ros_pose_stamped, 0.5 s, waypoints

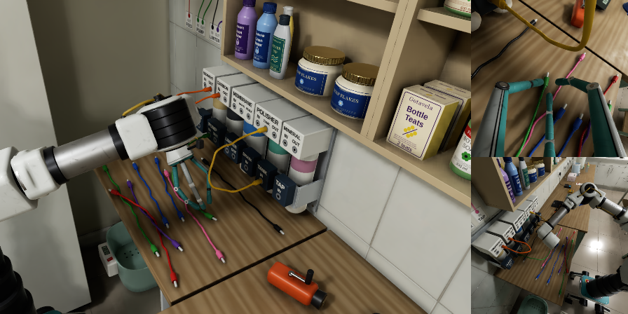R 580 -163 47, 16 -61 -78, -99 -14 -9, 30, tips 0 -21 199, 18 11 200, -19 11 199. Base. Camera 126 -899 780, 51 67 -54, 82 -57 8
pose: {position: {x: 0.5795, y: -0.1626, z: 0.0469}, orientation: {x: 0.701, y: -0.630, z: 0.278, w: 0.184}}
gripper: {position: 0.0300}
thumb: {thumb_x: 0.0000, thumb_y: -0.0215, thumb_z: 0.1991}
index: {index_x: 0.0183, index_y: 0.0106, index_z: 0.1995}
middle: {middle_x: -0.0188, middle_y: 0.0105, middle_z: 0.1990}
base: {forward: 0.0000, left: 0.0000, turn_left: 0.000}

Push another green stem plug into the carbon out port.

pose: {position: {x: 0.5913, y: -0.1648, z: 0.0471}, orientation: {x: 0.699, y: -0.632, z: 0.281, w: 0.181}}
gripper: {position: 0.0301}
index: {index_x: 0.0180, index_y: 0.0110, index_z: 0.1997}
middle: {middle_x: -0.0183, middle_y: 0.0103, middle_z: 0.1990}
base: {forward: 0.0001, left: 0.0001, turn_left: 0.000}
